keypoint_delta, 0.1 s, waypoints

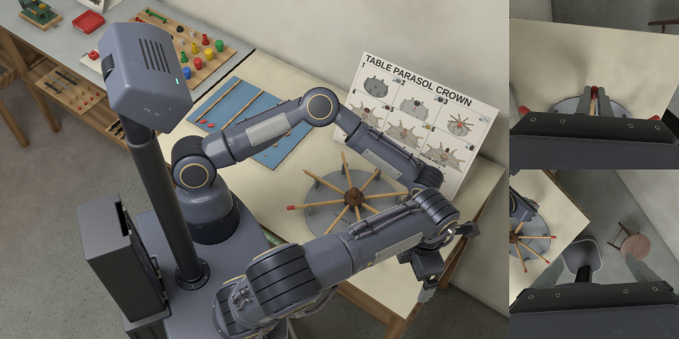R 244 1033 499, 0 100 0, 20 0 -98, 110. L 325 1299 744, 0 100 -1, -63 0 -77, 12. Base. Camera 1364, -6 80 60, 100 8 0

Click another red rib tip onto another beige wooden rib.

R500500500500500501500500501 L496500503507501510492501493 B500500500
